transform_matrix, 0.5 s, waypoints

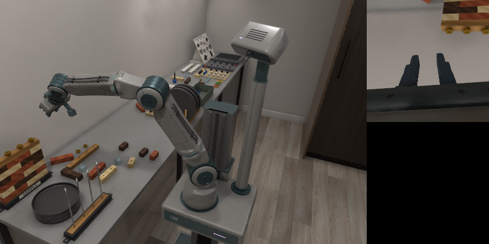R 167 -649 424, -24 -63 -74, 97 -12 -21, 28. Base. Camera 895 264 980, -80 -34 -50, -40 91 3
matrix: -0.044 0.970 -0.238 0.167 0.764 -0.121 -0.634 -0.649 -0.644 -0.209 -0.736 0.424; gripper: 0.028
base: 0.000 0.000 0.000

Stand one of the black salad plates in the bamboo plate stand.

matrix: 0.351 0.932 -0.094 0.267 0.908 -0.363 -0.211 -0.580 -0.230 -0.011 -0.973 0.381
